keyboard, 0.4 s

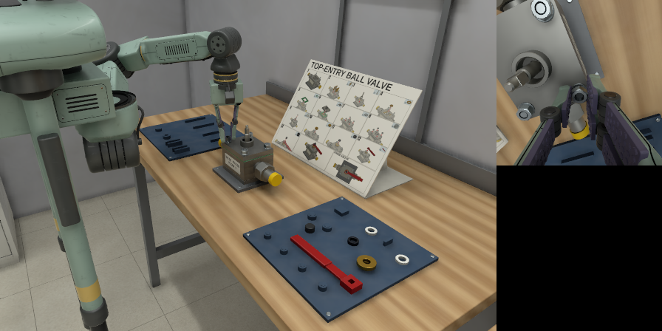R -58 419 1012, 0 100 1, -99 1 -17, 17. Base. Camera 534, 0 46 89, 100 0 0

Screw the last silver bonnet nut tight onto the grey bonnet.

> a1 w1 e50 x2
